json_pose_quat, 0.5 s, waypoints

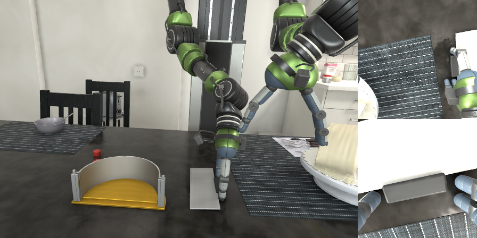R 538 51 17, 0 0 -100, -100 1 0, 84, tips 0 -51 146, 12 50 146, -12 50 147. L 619 149 201, 0 0 -100, -14 -99 0, 126, tips 0 75 145, 12 -74 147, -12 -74 147. Base. Camera 1083 16 346, -95 -16 -28, -18 98 4
{"right": {"position": [0.538, 0.051, 0.017], "rotation": [0.001, 0.704, -0.710, 0.000], "gripper": 0.084, "thumb": [0.000, -0.051, 0.146], "index": [0.012, 0.050, 0.146], "middle": [-0.012, 0.050, 0.147]}, "left": {"position": [0.619, 0.149, 0.201], "rotation": [0.000, 0.998, -0.068, 0.000], "gripper": 0.126, "thumb": [0.000, 0.075, 0.145], "index": [0.012, -0.074, 0.147], "middle": [-0.012, -0.074, 0.147]}, "base": [0.000, 0.000, 0.000]}

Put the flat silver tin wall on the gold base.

{"right": {"position": [0.537, 0.051, 0.015], "rotation": [0.000, 0.704, -0.710, 0.000], "gripper": 0.061, "thumb": [0.000, -0.040, 0.146], "index": [0.012, 0.038, 0.146], "middle": [-0.012, 0.038, 0.147]}}
